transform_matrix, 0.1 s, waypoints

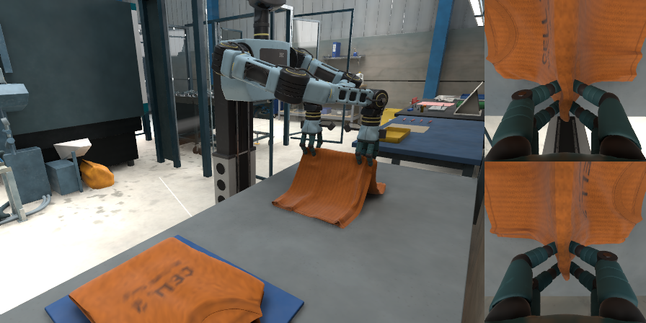R 508 13 160, 0 0 -100, 0 100 0, 2, tips 18 -11 129, 19 7 128, -19 9 129, -19 -8 129. L 293 11 160, 0 0 -100, 0 -100 0, 2, tips 19 11 128, 19 -8 127, -19 -10 128, -19 9 128. Base. Camera 794 -1022 486, -61 73 -31, 77 64 -2
right matrix: -1.000 0.000 -0.002 0.508 0.000 1.000 -0.003 0.013 0.002 -0.003 -1.000 0.160; gripper: 0.002; thumb: 0.018 -0.011 0.129; index: 0.019 0.007 0.128; middle: -0.019 0.009 0.129; ring: -0.019 -0.008 0.129
left matrix: 1.000 0.003 -0.002 0.293 0.003 -1.000 -0.002 0.011 -0.002 0.002 -1.000 0.160; gripper: 0.002; thumb: 0.019 0.011 0.128; index: 0.019 -0.008 0.127; middle: -0.019 -0.010 0.128; ring: -0.019 0.009 0.128
base: 0.000 0.000 0.000

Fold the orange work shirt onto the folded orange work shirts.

right matrix: -1.000 0.008 -0.002 0.508 0.008 1.000 0.000 0.013 0.002 0.000 -1.000 0.164; gripper: 0.000; thumb: 0.018 0.013 0.115; index: 0.019 -0.027 0.102; middle: -0.019 -0.027 0.102; ring: -0.019 0.027 0.102
left matrix: 1.000 0.013 -0.002 0.293 0.013 -1.000 -0.005 0.012 -0.002 0.005 -1.000 0.164; gripper: 0.000; thumb: 0.019 -0.013 0.114; index: 0.019 0.024 0.103; middle: -0.019 0.025 0.102; ring: -0.019 -0.025 0.103
